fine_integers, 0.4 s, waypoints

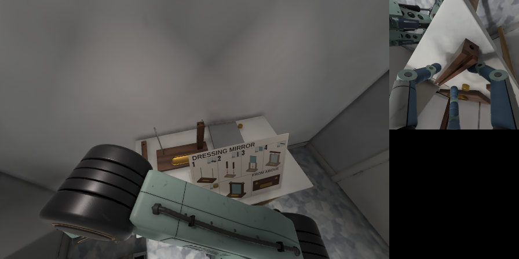R 210 338 40, 14 -53 -84, 97 26 0, 58, tips 0 -37 146, 32 19 146, -32 19 146. Base. Camera 45 188 758, 58 -18 -80, -30 -96 0
21020,33758,3995,16125,20948,-4791,5814,0,-3702,14641,3198,1866,14635,-3219,1857,14636,0,0,0

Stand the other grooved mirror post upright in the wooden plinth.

21102,33386,2625,16117,20970,-4768,3316,0,-2465,14342,1609,913,14236,-1631,1006,14236,2,0,0
